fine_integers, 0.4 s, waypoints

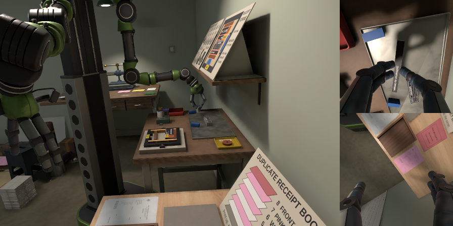R 529 -682 273, 0 0 -100, 100 0 0, 126, tips 0 -75 146, 12 74 147, -12 74 147. L 433 425 77, 8 -3 -100, 97 24 7, 9, tips 0 15 144, 12 -11 146, -12 -11 146. Base. Camera 1012 -891 473, -50 82 -29, 86 50 -7
52893,-68182,27303,-22200,-22194,18,12610,0,-7487,14558,1151,7365,14673,-1152,7365,14673,43327,42530,7723,18868,24068,434,850,0,1475,14433,1151,-1059,14618,-1152,-1113,14600,0,0,0

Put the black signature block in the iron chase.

52867,-68206,27278,-22195,-22189,13,12610,0,-7483,14560,1152,7360,14675,-1151,7360,14675,42734,30892,11297,25856,15807,1103,0,0,128,13865,1151,65,14103,-1151,-123,14135,2,6,-5
